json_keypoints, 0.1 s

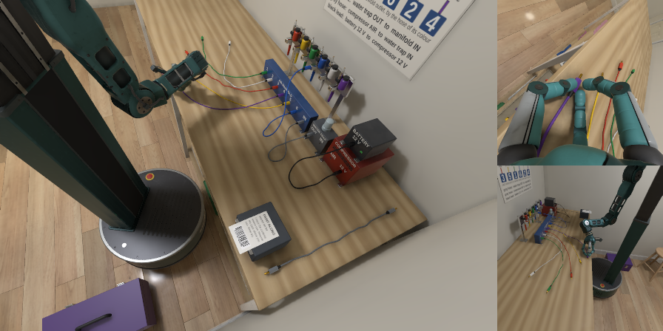R 113 408 782, -36 71 -60, 63 66 40, 10, tips 0 -14 150, 12 7 149, -11 6 149. Base. Camera 441 -419 1432, 3 55 -84, 99 9 9
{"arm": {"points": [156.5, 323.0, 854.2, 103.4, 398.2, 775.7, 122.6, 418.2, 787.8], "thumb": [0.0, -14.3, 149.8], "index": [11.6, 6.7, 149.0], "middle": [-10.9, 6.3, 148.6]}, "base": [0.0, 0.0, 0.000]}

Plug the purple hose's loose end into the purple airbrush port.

{"arm": {"points": [154.7, 324.2, 850.2, 99.3, 396.8, 770.1, 123.4, 422.0, 785.2], "thumb": [0.0, -17.3, 150.8], "index": [14.6, 8.7, 151.0], "middle": [-13.9, 8.3, 150.6]}, "base": [0.1, 0.0, 0.000]}
